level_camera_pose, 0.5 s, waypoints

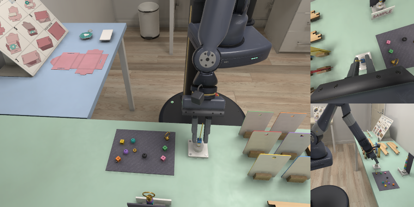R 108 504 339, -5 85 -53, -100 -1 9, 21. Camera 566, -3 72 69, 100 4 0
R527626335495585447400499509021

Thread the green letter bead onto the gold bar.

R527621338495585447400499509021
